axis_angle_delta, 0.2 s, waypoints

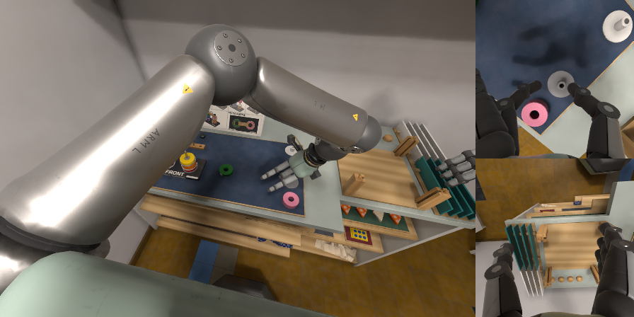R 472 -505 240, 0 0 -100, 0 100 0, 126, tips 0 -75 145, 23 74 147, 0 74 147, -23 74 147. L 527 -95 71, 26 22 -94, 62 -79 -1, 39, tips 0 29 145, 23 -103 129, 0 -28 147, -23 -99 133. Base. Head 12 50. Camera 130 12 595, 63 13 -77, 20 -98 0

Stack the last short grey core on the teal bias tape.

right position: 0.0 0.0 0.0; rotation: -0.17 -0.95 0.25 0.1
left position: 0.1 -1.5 -0.2; rotation: -0.51 -0.80 -0.31 0.7; gripper: 4.0; thumb: 0.0 0.1 0.0; index: 0.0 0.0 0.0; middle: 0.0 0.0 0.0; ring: 0.0 -0.4 -0.4
base: 0.0 0.0 0.0
head: -0.1 0.0
